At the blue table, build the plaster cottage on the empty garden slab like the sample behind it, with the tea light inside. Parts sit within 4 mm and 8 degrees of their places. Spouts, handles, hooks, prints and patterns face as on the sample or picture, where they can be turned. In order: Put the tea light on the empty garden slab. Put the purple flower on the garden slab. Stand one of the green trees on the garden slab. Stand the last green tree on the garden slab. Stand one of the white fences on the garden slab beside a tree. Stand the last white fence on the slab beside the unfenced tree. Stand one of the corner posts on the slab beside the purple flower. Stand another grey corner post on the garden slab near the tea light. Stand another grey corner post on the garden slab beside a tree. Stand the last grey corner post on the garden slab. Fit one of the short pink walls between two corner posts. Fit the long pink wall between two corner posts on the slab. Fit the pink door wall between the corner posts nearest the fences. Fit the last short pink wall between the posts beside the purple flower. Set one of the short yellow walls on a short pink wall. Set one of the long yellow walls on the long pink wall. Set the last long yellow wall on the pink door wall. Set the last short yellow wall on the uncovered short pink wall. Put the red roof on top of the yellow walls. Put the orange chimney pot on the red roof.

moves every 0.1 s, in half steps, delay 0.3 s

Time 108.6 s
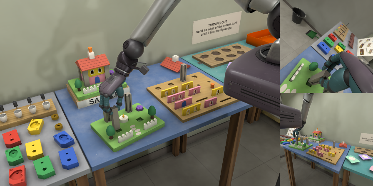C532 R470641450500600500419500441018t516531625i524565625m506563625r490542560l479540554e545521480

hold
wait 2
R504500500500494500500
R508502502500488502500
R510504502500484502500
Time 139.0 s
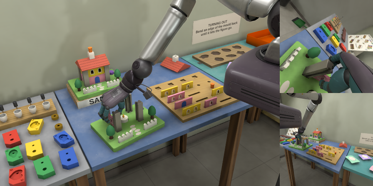C532 R466657458482597518414493449024t515527624i524566625m506566625r490540564l479539559e549541490

R502446500l500500499
R502434498l500500498
R504428500
R510422506500506500500
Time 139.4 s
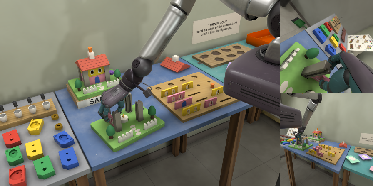C532 R465654458482597518414493449024t515527624i524566625m506566625r490540566l479539562e549538490

R522420513500514498500l500500499
R541430525500526498500e532420483
R555446534498538498500
R567470542498544498500
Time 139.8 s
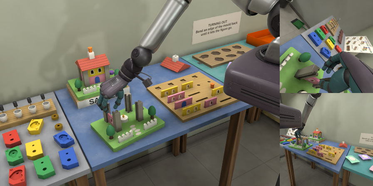C532 R466645458482597518414493449024t515527624i524566625m506566625r490540566l479539560e551527488

R569488544498548498500
R571504546500548496500
R571512544498548496500
R571518546498548498500
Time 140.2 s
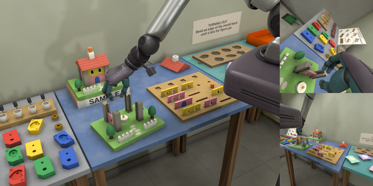C532 R473633463486597520406494466024t515527624i524566625m506566625r490540566l479539560e557515486

R571520546498550498500
R571522546498550498500e520510517
R569520546498548498500e520512517
R569522544498548498500e523514519
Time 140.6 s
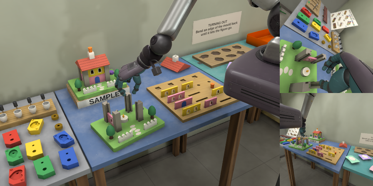C532 R485635470494597522400495493024t515527624i524566625m506566625r490540566l479539560e561512486

R569520546498548498500e522514517
R571522546498548498500e520516517
R571520546498548498500e522516517
R571522546498550498500e522518517
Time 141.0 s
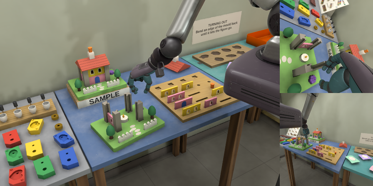C532 R496638478501598521402496521024t515527624i524566625m506566625r490540566l479539560e565514490

R571522546498550498500
R571522546498548500500
R571522546498548500500
R571526546498548500500
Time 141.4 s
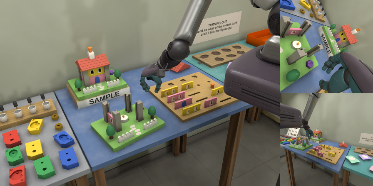C532 R508642486507598518412498547024t515527624i524566625m506566625r490540566l479539560e569517493

R569528546498548500500e527528521
R569536546498548500500e527536523
R565542542498544500500e527542523
R551550535498536500500e517548522
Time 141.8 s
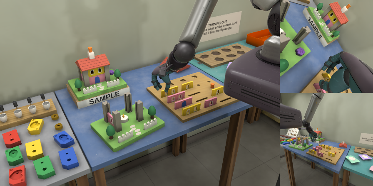C532 R520646493512598514428499570024t515527624i524566625m506566625r490540566l479539560e573520495

R535552523500524500500e507552518
R520546511e498546514
R510536504e494538508
R504520500500502500500e496522504
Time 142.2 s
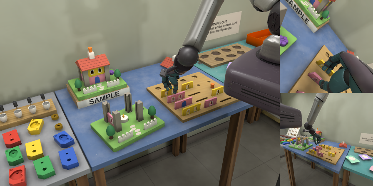C532 R530653501514599509448500586024t515527624i524566625m506566625r490540566l479539560e578526499

hold
hold
hold
hold
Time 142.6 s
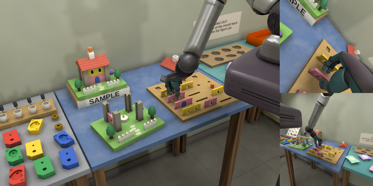C532 R533660502515598508453500588024t515527624i524566625m506566625r490540566l479539560e577533501

hold
R500500498
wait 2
R500500498t500505500i500495500m500495500
hold
Rt500505500i500495500m500495500
Rt500504500i500495500m500495500
Rt500504500i500495500m500495500
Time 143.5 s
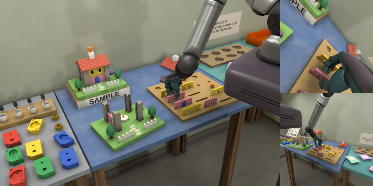C532 R533660502515599508454500589022t515528624i524565625m506565625r490540566l479539560e577533501

Rt500504500i500495500m500495500
Rt500504500i500494500m500495500
Rt500502500i500494500m500495500
Rt500503499i500498499m500499499
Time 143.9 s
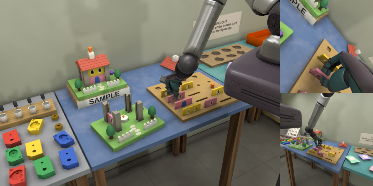C532 R533660502515599508454500589009t515534624i524558626m506558625r490540566l479539560e577533501

Rt500508497i499498498m500499498r500500498l500501498
R502494498r500500497l501500497
R502486498i499497499m500496499l501500497
R500472498t501506499i499496499r500500497l500500497
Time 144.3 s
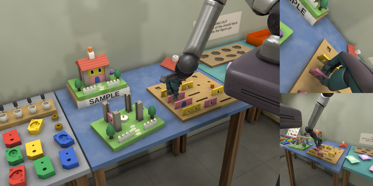C532 R533660502515599508454500589005t515534625i524554626m506554626r490540566l479539560e577533501

R500456498
R492438496m500496498r500500497l500501498
R482420491500498500500e503426476
R461410481e491422466
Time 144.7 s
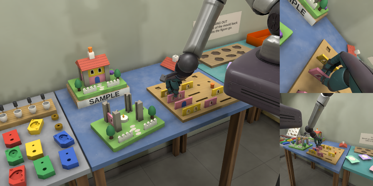C532 R533659502515599508454500589004t515537624i524555626m506556626r491540563l479539557e577532501

R439406472500496500500r499501499l500501499e477424461
R415414460500494500500e459436457
R399428453500492500500e445454458
R389444449500492500500e435474460
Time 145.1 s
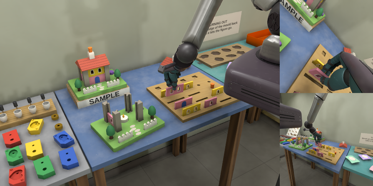C532 R531649501515599508453500588004t515536625i524555626m506555626r491540560l479540554e578521497

R382456447500492500500e429490464
R378466445500492500500e427502468
R378472445500492500500e425512468
R380476443500492500500e427518468
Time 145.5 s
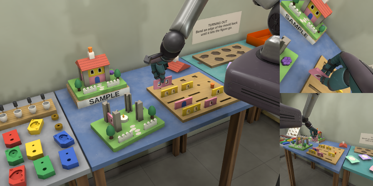C532 R514634494515598509450500586004t515536625i524555626m506555626r490541559l478541554e570512490

R382478445500492500500
R386482447500492500500
R391488451500492502500
R403498457500492502500
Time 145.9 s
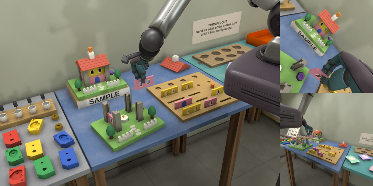C532 R494629485515598510446500584004t515536625i524555626m506555626r490541559l478541554e558513485

R421512464
R447522475500496502500
R472524487
R490520494
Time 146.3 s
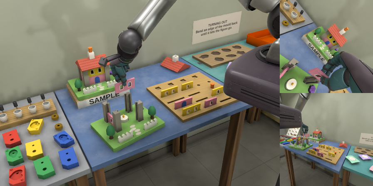C532 R475628477514598510442500582004t515536625i524555626m506555626r490541559l478541554e546517479

hold
hold
R504500500500500500500
hold
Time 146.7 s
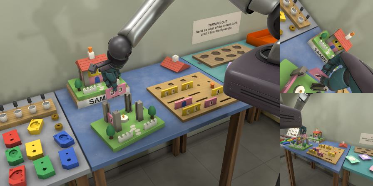C532 R468631474514599510441500581004t515536625i524555626m506555626r490541559l478541554e540522477

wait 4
R504496502
hold
hold
hold
R502502498500498498500
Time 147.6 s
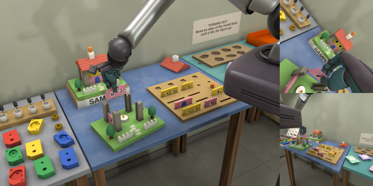C532 R468632474514599510441500581004t515536625i524555626m506555626r490541559l478541554e540522477

R502506498502496496500
R502508496
R504508498
R504508498
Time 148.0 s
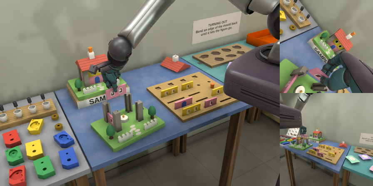C532 R468632474514598511440500580004t515536625i524555626m506555626r490541559l478541554e540522477

R504508500
R502508500
R502506500
R502506500t501508498i500497499r500501499e498514506
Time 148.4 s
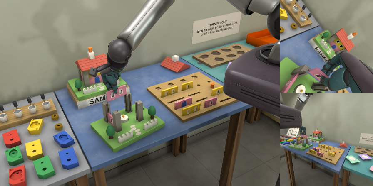C532 R468634474515598511439500579004t515536625i524555626m506555626r490541559l478541554e539523476

R504506500e500512506
hold
hold
hold
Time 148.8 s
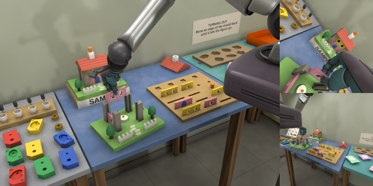C532 R468635474515598511439500579004t516536625i524555626m506555626r490542559l478541553e539525477

hold
R502504500
R502514500
R502528500
R502540500
R502548500
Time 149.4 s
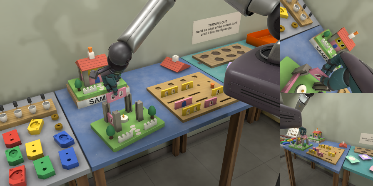C532 R468636474515598511439500579004t516536625i524555626m507555626r490542559l478541553e539526477

R502556500
R502558500
R504558500
R504550500
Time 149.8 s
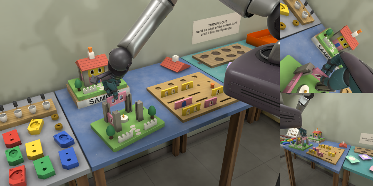C532 R468642474516598511439500579004t516536625i524555626m507555626r490542559l478541553e537530477

R502542500
R502532500
R502522500
R502512500
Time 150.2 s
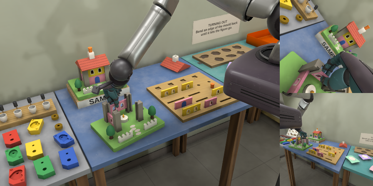C532 R468652474516598511439500579004t516536625i524555626m507555626r490542559l478541553e534537476

hold
hold
Rt501506498i499498499m500497499
Rt500502500i500499500m500499500
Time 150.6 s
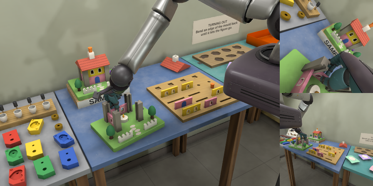C532 R468656474515598511439500579004t516536625i524555626m507555626r490542559l478541553e533540476

Rt500499500i500501500m500501500
Rt500497500i500503500m500503500
Rt500495500i500505500m500505500
Rt500491500i500510500m500511500r500499503l500500502
Rt500494500m500508500r500499505l500500503
Rl501498505
Ri499501500r500499503l501498503
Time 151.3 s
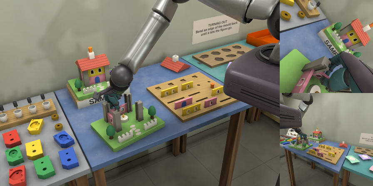C532 R468657474515598511439500579010t515533625i524558626m507558626r490542559l478541553e533540476

Rr500500502l501499503
Rr500500502
R504490500l500500501
R504482500
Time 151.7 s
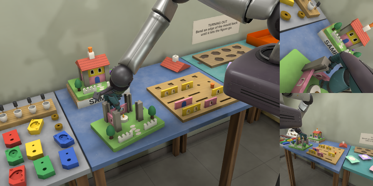C532 R468657474515598511439500579024t515527625i524566626m507566626r490540564l479539558e533540476

R504464500
R502450500e512470506
R502438500e514464506
R504432500
R510428502500502500500
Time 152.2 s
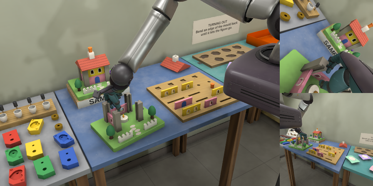C532 R468654474515598512439500579024t515527625i523566626m507566626r490540566l479539560e533538476

R524424503
R554432512500504500500
R587448518500506500500
R613474525500508500500e565450532
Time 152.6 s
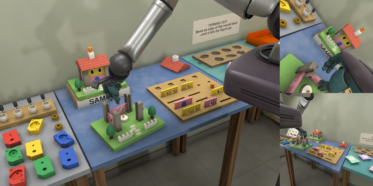C532 R468644474515598511439500580024t515527625i523566626m507566626r490540566l479539560e536531477

R625496527500508500500e565464536
R631516528500508500500e561480536
R631528528498508500500e557490534
R631534526498508500500e557498536
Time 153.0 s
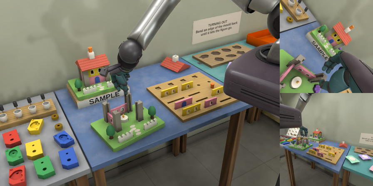C532 R480635476515598511442500581024t515527625i523566626m507566626r490540566l479539560e545520480

R629536526498508500500e557504536
R627538526500510500500e553510537
R625538527500510502500e555516536
R621540525500508502500e555522536
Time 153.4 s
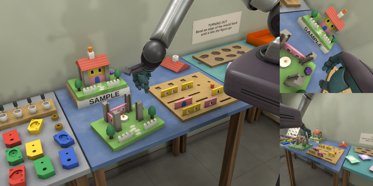C532 R501638481515598510446500584024t515527625i523566626m507566626r490540566l479539560e555518486

R615542523500508502500e555528536
R605546521500506500500e553536537
R593550519500506500500
R570554512
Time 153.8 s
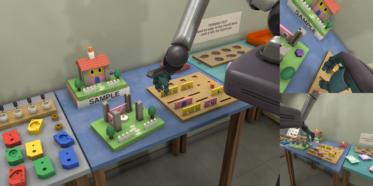C532 R521645486515598509450500587024t515527625i523566626m507566626r490540566l479539560e564520492

R546554509
R522546503500502500500
R510534502
R504520500
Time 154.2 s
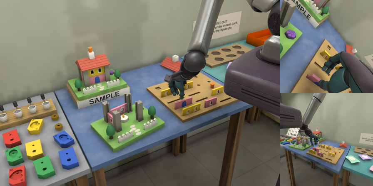C532 R537653489515598508453500588024t515527625i523566626m507566626r490540566l479539560e572527498

R502508498
hold
hold
hold
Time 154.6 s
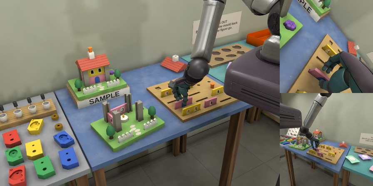C532 R540660489515598508454500589024t515527625i523566626m507566626r490540566l479539560e572533500

hold
hold
R500500498
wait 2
Rt500507500i500494500m500494500
hold
Rt500507499i500494499m500494499
Rt500506499i500494499m500494499
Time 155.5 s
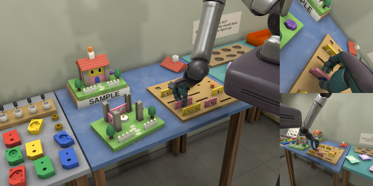C532 R539660489515598508454500589023t515527625i523566626m507566626r490540566l479539560e572533500

Rt499505500i500495500m500494500
Ri500496500m500495500
Rt500501500i500501500m499499500
Rt501506497i500499499m499498498r500500499l500500499
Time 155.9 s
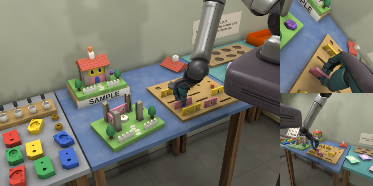C532 R539660489515598508454500589008t516535624i524558625m507558625r490540566l479539560e572534500

R500496500t501507497r500500497l501500497
R500488500i499496499m500496499
R500474498m500496499r500500497l501500497
R500458498r500500497e514460494
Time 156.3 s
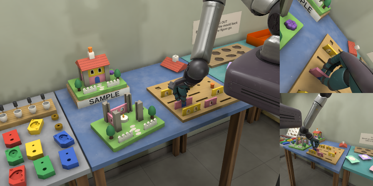C532 R539660489515598508454500589004t515537624i524557625m506556625r490540565l478539559e572533500

R496440494l500501498
R486422490500498500500
R467410481r500501498l500501499
R443406470500496500500e483414454
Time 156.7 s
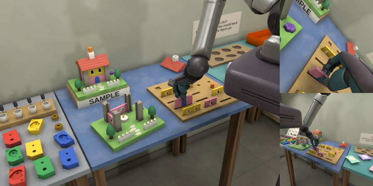C532 R539656489515598508454500589004t515537624i523556625m506556626r490540561l479539555e572530499

R423414456500494500500
R409428449500492500500
R398442443500492500500
R392456439500492500500e437482458
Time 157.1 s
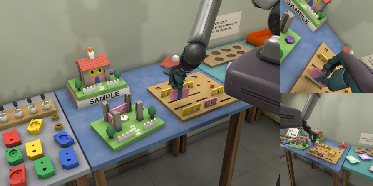C532 R533642486515598509452500588003t515537624i523556625m506555625r490541559l479540554e572517494

R388464437500492500500e435496464
R386470437500492500500e435506466
R388474437498492500500e433510464
R390478437498492500500e435514464
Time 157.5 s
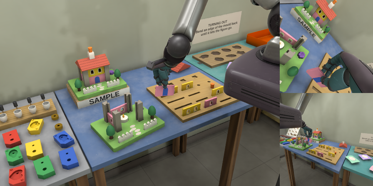C532 R516632477515598509448499586003t515537624i523556625m506555625r490541559l479540554e563509486

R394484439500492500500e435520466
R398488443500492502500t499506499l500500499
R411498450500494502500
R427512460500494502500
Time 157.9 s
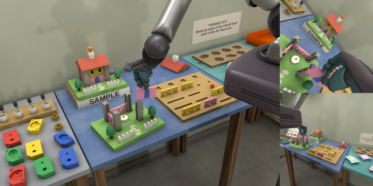C532 R497628467515598509445500583003t515537624i523556625m506555625r490541559l479540554e552510480

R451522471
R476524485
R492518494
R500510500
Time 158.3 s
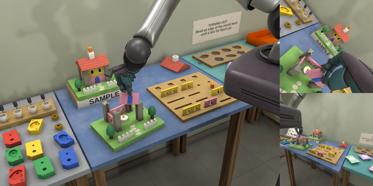C532 R483628459514598510442500581002t514538624i523556625m506554625r490541559l478540553e542515475

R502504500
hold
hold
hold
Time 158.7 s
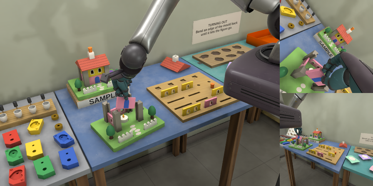C532 R480632458514598510441500581002t514538624i523556625m506554625r490541559l478540553e539519473

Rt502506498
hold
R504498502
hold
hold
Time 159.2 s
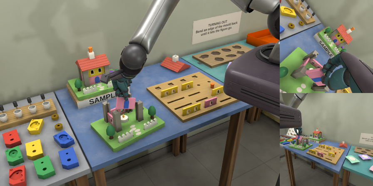C532 R480632458514598510441500581002t515538624i523556625m506554625r490541559l478540553e539519473

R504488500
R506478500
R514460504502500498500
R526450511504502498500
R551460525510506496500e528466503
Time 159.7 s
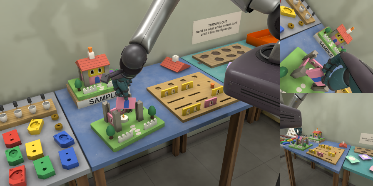C532 R480632458514598510441500581002t515538624i523556625m506554625r490541559l478540553e539518473

R579484538516508494500e524476505
R601512549522510491500e514492508
R614530557526512489500e504504508
R618540559526514489500e496518508
